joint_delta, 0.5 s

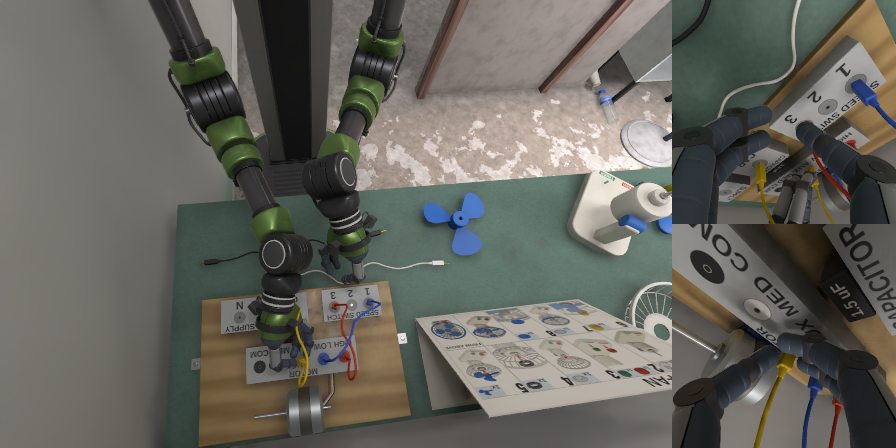R joints -20 22 70 124 43 94, 750 -50 64, 59 17 -79, -68 63 -37, 7, tips 0 -13 144, 12 3 143, -12 18 147. L joints -25 6 103 141 68 67, 591 60 89, 35 -12 -93, 79 58 22, 20, tips 0 19 145, 12 -18 147, -12 -18 147. Torso joints 613. Base. Camera 718 -8 776, -33 10 -94, 13 99 6

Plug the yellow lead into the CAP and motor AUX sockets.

R507444658603585227513t500495502i500514503m500501500 L540523486550502210501t500500500i500499500m500500500 B500500500
